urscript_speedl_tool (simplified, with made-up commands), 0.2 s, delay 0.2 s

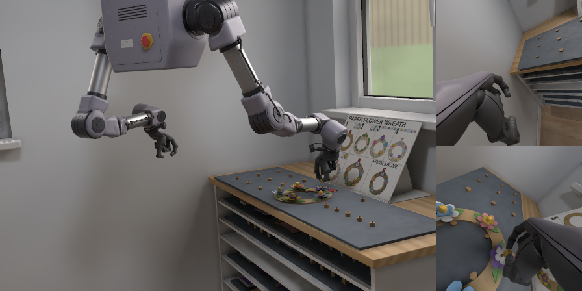R 358 467 1882, 0 100 0, -12 0 99, 1, tips 14 34 108, 22 56 109, 5 45 63, -12 43 56, -28 40 51. L -238 370 2083, 0 100 0, -49 0 -87, 23, tips 15 -20 108, 23 -73 109, 5 -43 74, -11 -40 66, -27 -37 59. Base. Camera 519, -1 16 99, 100 7 0

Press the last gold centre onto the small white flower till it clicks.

right: speedl(in_tool([0.003, 0.001, 0.002, 0.00, 0.00, 0.00]), a=5)
right: rq_move(255)
right: set_thumb([0.000, 0.000, 0.000])
right: set_index([0.000, 0.000, 0.000])
right: set_middle([0.000, 0.000, 0.000])
right: set_ring([0.000, 0.000, 0.000])
right: set_little([0.000, 0.000, 0.000])
left: speedl(in_tool([0.000, 0.000, 0.000, 0.00, 0.00, 0.00]), a=5)
left: rq_move(193)
left: set_thumb([0.000, 0.000, 0.000])
left: set_index([0.000, 0.000, 0.000])
left: set_middle([0.000, 0.000, 0.000])
left: set_ring([0.000, 0.000, 0.000])
left: set_little([0.000, 0.000, 0.000])
set_base([0.000, 0.000, 0.00])
